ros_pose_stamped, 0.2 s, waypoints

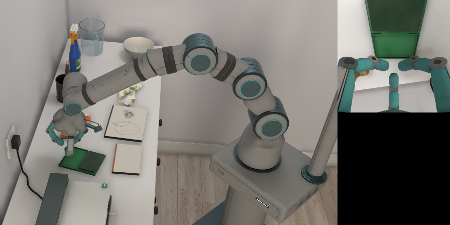R 486 -508 49, 7 -13 -99, 100 2 7, 23, tips 0 -22 161, 18 11 161, -18 11 161. Camera 1223 637 1289, -58 -53 -62, -72 69 9
pose: {position: {x: 0.4865, y: -0.5076, z: 0.0491}, orientation: {x: 0.701, y: 0.710, z: -0.022, w: 0.073}}
gripper: {position: 0.0226}
thumb: {thumb_x: 0.0000, thumb_y: -0.0215, thumb_z: 0.1611}
index: {index_x: 0.0181, index_y: 0.0108, index_z: 0.1609}
middle: {middle_x: -0.0178, middle_y: 0.0106, middle_z: 0.1610}

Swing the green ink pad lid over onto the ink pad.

pose: {position: {x: 0.4862, y: -0.5074, z: 0.0481}, orientation: {x: 0.701, y: 0.709, z: -0.023, w: 0.074}}
gripper: {position: 0.0231}
thumb: {thumb_x: 0.0000, thumb_y: -0.0215, thumb_z: 0.1612}
index: {index_x: 0.0183, index_y: 0.0115, index_z: 0.1610}
middle: {middle_x: -0.0180, middle_y: 0.0108, middle_z: 0.1612}
